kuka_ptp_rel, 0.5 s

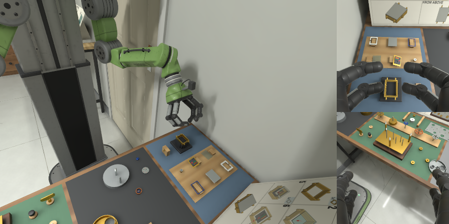R joints 86 -31 55 81 108 -153 55, 256 -446 138, 61 28 -74, 46 -89 5, 126, tips 18 -74 147, 18 74 147, -18 74 147, -18 -74 147. L joints 13 -23 20 112 35 -78 94, 514 239 128, 70 -6 -71, -9 -100 0, 30, tips 18 23 131, 18 -22 130, -18 -22 130, -18 22 130. Torso joints 830. Base. Camera 769 -153 527, -54 58 -61, 66 74 12

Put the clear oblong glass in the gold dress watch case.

R: PTP_REL {A1 0.06, A2 -0.16, A3 0.18, A4 0.00, A5 0.11, A6 -0.15, A7 0.09}
L: PTP_REL {A1 1.49, A2 5.02, A3 -2.74, A4 -6.89, A5 -0.64, A6 6.04, A7 -4.18}
L: GRIP(29.8)
